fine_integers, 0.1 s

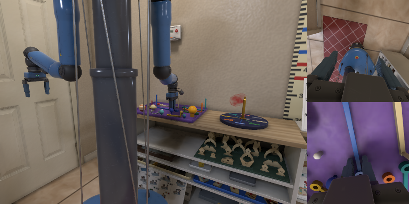R 417 -392 20, 0 0 -100, 68 -73 0, 22. L 281 451 185, 2 3 -100, 76 -65 0, 94. Base. Camera -783 -60 339, 97 -15 -21, -16 -99 -1
41657,-39158,2041,29217,11488,-42,2206,28109,45147,18498,-28365,-13159,-462,9400,0,0,0

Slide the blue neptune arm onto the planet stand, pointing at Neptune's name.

41669,-39158,1884,29206,11480,-24,2206,28113,45148,18492,-28361,-13159,-458,9400,-13,2,1
